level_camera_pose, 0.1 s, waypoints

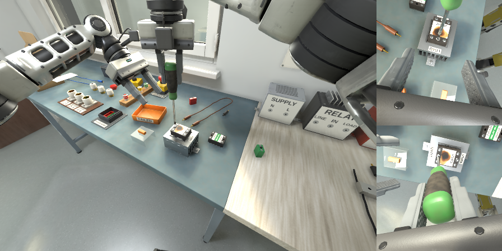R -43 147 347, 0 100 0, 100 0 -7, 29. L -117 214 381, 60 74 -29, -44 0 -90, 64. Base. Head 6 42. Camera 398, 0 67 74, 100 0 0
R489537337500600500600500493029 L471553345560574471456500410064 B500500500 E500500

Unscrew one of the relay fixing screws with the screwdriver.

R489537336500600500583500445018 L471554345561574471456500410064 E502499
